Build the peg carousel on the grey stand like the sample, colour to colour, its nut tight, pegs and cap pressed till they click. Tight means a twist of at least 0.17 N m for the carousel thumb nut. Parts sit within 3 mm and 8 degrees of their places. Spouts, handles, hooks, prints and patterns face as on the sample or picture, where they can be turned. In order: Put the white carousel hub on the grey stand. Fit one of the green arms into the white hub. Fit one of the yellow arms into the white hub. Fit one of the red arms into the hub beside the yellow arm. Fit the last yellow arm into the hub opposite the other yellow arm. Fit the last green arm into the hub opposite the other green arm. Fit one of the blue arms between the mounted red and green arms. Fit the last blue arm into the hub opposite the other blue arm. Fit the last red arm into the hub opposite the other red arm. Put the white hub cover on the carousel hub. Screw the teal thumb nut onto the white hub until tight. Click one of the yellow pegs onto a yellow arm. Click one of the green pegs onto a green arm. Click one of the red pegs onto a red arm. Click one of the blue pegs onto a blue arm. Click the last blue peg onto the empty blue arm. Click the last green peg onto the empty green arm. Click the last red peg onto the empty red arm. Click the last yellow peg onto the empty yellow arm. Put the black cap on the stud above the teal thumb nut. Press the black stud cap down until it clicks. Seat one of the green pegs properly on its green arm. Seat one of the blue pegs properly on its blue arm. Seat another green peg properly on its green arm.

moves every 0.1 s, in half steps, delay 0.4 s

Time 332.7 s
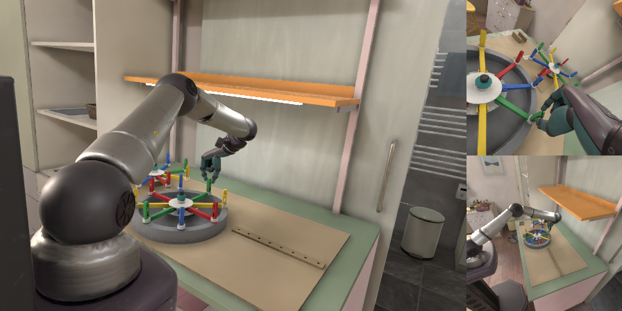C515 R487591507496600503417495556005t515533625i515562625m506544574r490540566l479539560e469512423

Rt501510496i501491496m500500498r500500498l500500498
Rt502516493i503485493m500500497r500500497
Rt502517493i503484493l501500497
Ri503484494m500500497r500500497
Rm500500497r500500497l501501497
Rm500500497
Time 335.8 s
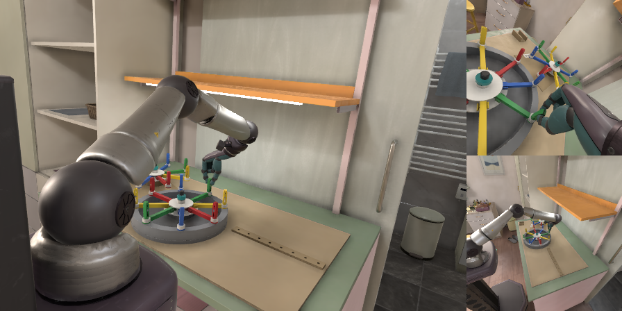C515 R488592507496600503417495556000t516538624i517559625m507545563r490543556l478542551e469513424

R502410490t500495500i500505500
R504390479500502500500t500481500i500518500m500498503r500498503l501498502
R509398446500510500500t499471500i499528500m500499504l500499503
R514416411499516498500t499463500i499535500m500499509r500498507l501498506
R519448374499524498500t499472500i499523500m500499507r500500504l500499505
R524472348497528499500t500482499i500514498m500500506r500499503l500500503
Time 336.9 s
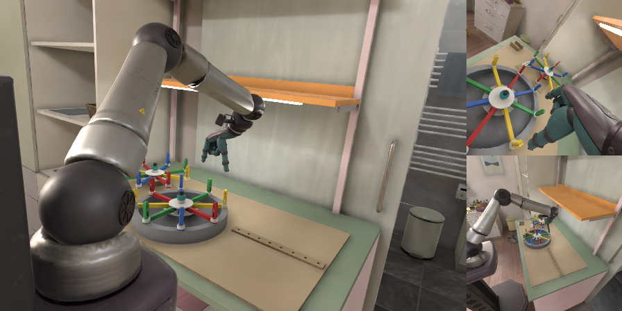C515 R491570486497600503426496567064t515492624i515600626m507543573r490541563l478540557e461488410

R528500329495532498500
R528500329497532497500
R529500330497532499500
R526500343497528499500
R524500363496526500500
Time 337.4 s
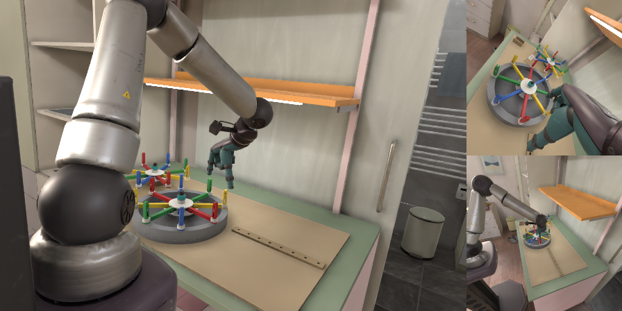C515 R497570450498600503443497582067t515491624i515602625m507544574r490541565l479539559e456471391

R517500403496518500500
R511500439
R507500471
hold
R503500497500502500500
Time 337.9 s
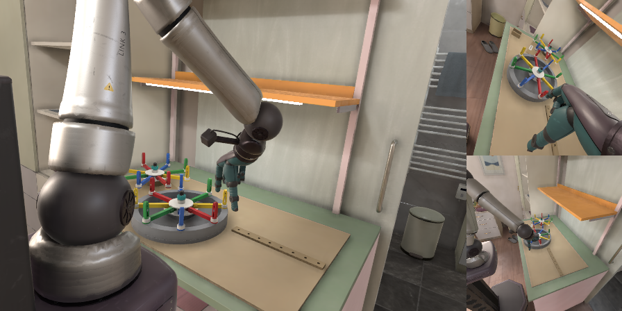C515 R502570418500600501462499592067t515491624i515602625m507544574r490541565l479539559e456461370

hold
hold
hold
hold
hold
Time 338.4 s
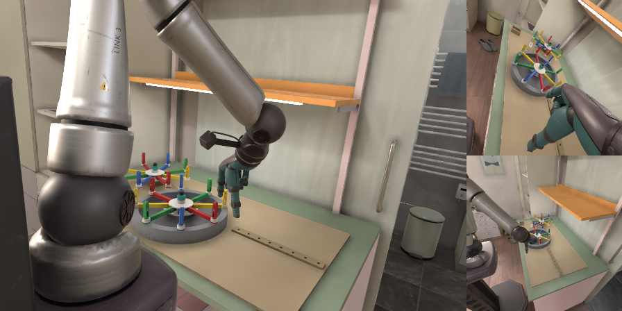C515 R503570413499600500465499594067t515491624i515602625m507544574r490541565l479539559e456459366

R493498503t500507500i500494500
R484498513500502500500t500513500i500488500
R456500539502506499500t500512500i500488500
R428504564504510500500t500511500i500488500
R398522592505512502500t500513500i500487500
R382542606505514502500t500514500i500487500
R380566606505514502500t500512500i500488500
R391576595505514502500t500510500i500489500
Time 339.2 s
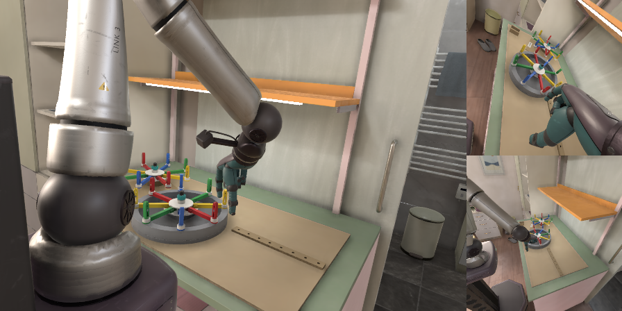C515 R501570415500600500466499594050t515502624i515591625m507544574r490541565l479539559e455459364

R420566567504512500500t500508500i500495500
R450546541t500502500i500495500
R477524518t500503500
Ri500497499
Rt500508498i500492498m500500498r500500499l500500499
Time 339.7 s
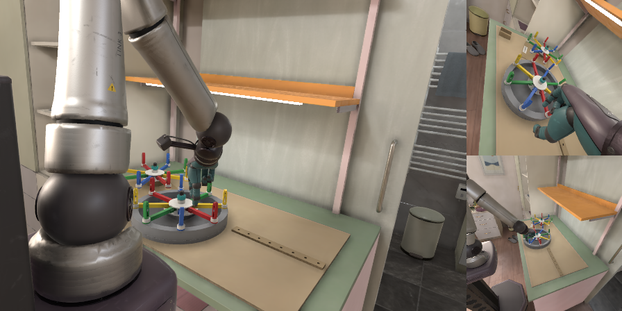C515 R479579436498600504475496597024t515519624i515573625m507544574r490541565l479539559e450461369

Rt500503499i500497499m499500500r500499500l500499500
Rt501508498i501493499m500500498r500500499l500500499
Rt500497501i500504501m500500501r500500501l500500501
Rm500500501r500500501
Ri499506501
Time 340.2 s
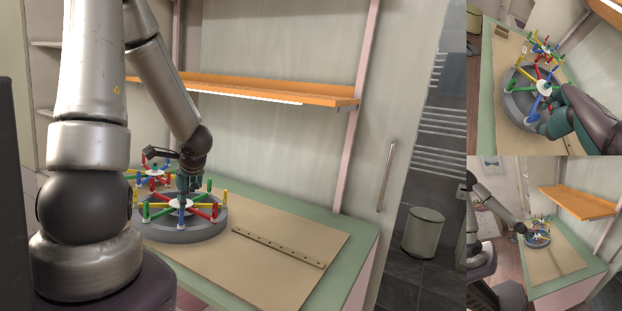C515 R472585442499600505478495598015t515525624i515566625m507544574r490541565l479539559e447463376

hold
hold
R501514502e491510524
R502530506
R501540506
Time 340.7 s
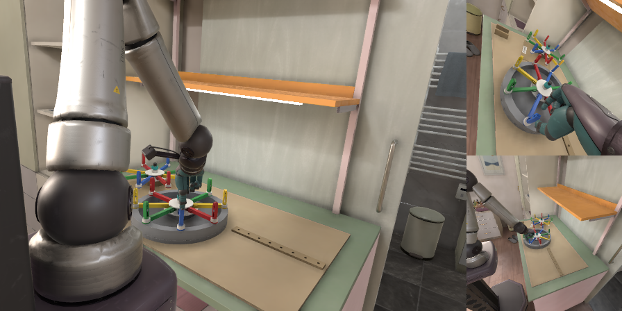C515 R472585442499600505478495598015t515526624i516568625m506544574r490540566l479539560e447463376

R500538504
R499528503
R501518502
R501508502
R500504500
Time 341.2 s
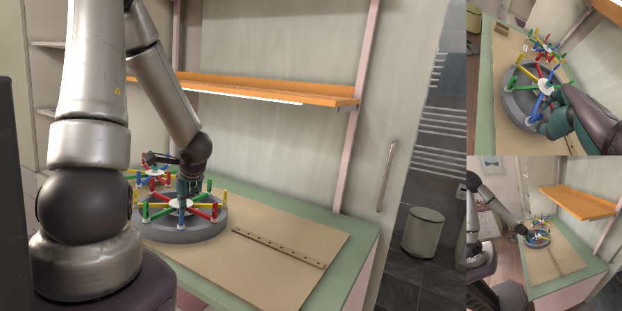C515 R472590443499600505478495598016t515525624i515568625m506544574r490540566l479539560e446466382

hold
hold
R501498497
hold
hold
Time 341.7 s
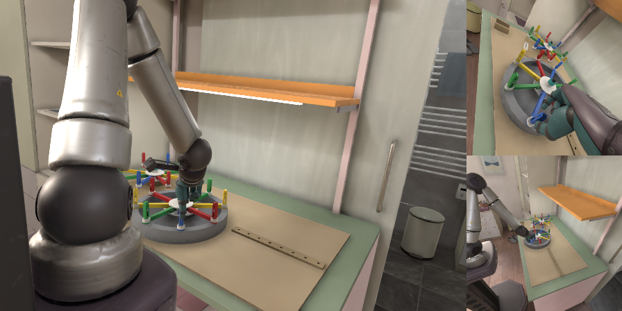C515 R472593444499600505478495598016t515525624i515568625m506544574r490540566l479539560e446469387

R500498500
hold
R500498500
hold
Rt500501500
hold
hold
R500498500t500502500
R501498502
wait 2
Rt500503499
hold
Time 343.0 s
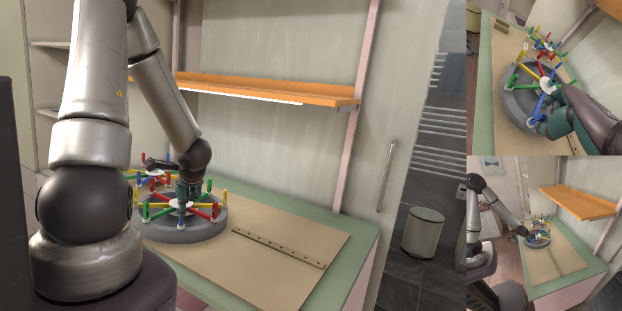C515 R472593444499600505478495598017t515524625i515568625m506544574r490540566l479539560e445469387

hold
R501500493t500504499
R502498488
R504490485
R504476483
R504456485t499500500
R504442489t500498500
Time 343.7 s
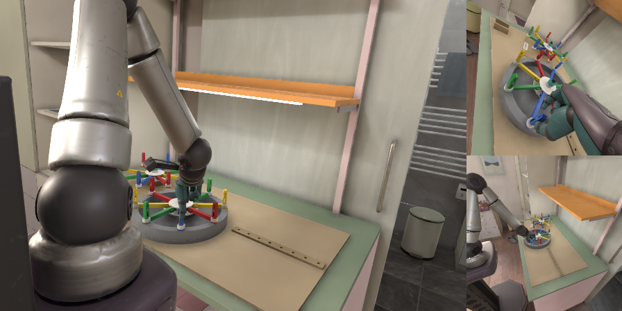C515 R472593445499600505478495597016t515525624i515568625m506544574r490540566l479539560e445469387

R504450494t500498501
R503472497500502500500
hold
hold
hold
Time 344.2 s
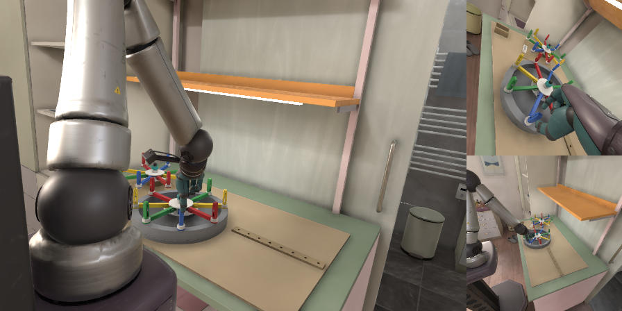C515 R473586442499600505478495598015t515527624i515568625m506544574r490540566l479539560e447465380

hold
hold
R498500496
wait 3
R508486492500498500500t500494500i500506500
R518470481t500482500i500518500
R546440456500494500500t500473500i500527500
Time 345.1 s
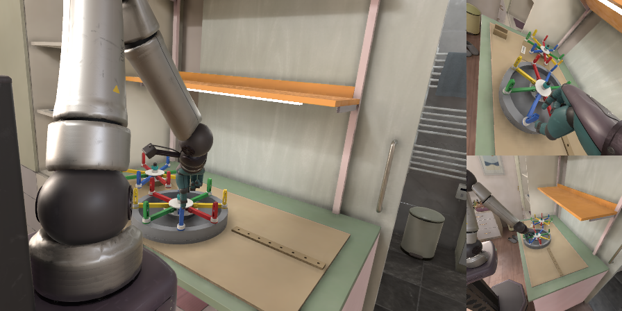C515 R473584442499600505479495598016t515526625i515568625m506544574r490540566l479539560e447463376

R574420429497490499500
R602426403496486500500
R616448386493484499500i500503500
R618474386493484499500e521500498
R607488395493486499500e520506526
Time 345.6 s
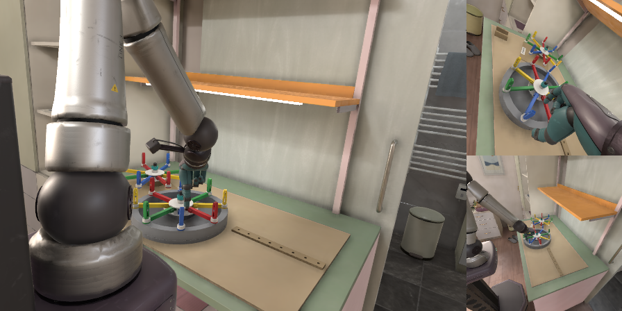C515 R476579439499600505477495597046t515506625i515590626m506544574r490540566l479539560e449461371

R578498423496490500500
R550500450497494499500
R525500476497496499500
hold
hold
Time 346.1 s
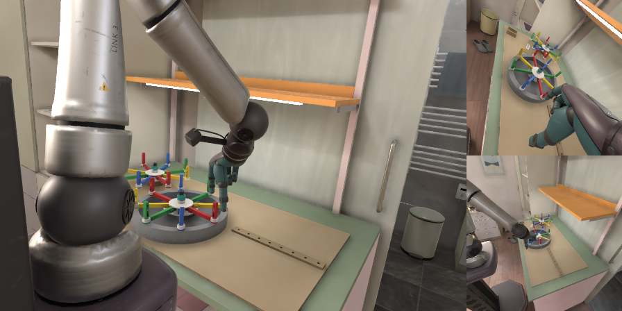C515 R499570417499600501467498594057t515498625i515596625m506544574r490540566l479539560e455458361

hold
hold
hold
hold
hold
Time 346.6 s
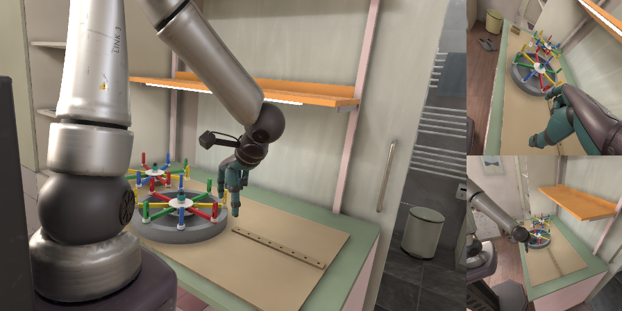C515 R503570413500600500465500594057t515498625i515596625m506544574r490540566l479539560e456459365

hold
hold
hold
hold
hold
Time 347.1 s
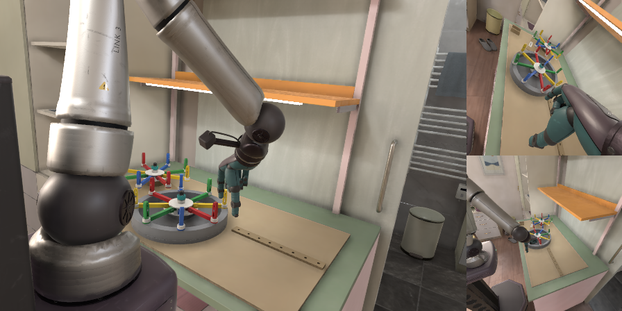C515 R503570413500600500465500594057t515498625i515596625m506544574r490540566l479539560e456459365

hold
hold
hold
hold
hold
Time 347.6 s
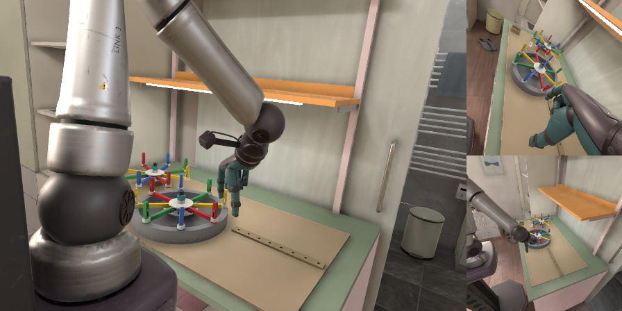C515 R503570413500600500465500594057t515498625i515596625m506544574r490540566l479539560e456459365

done
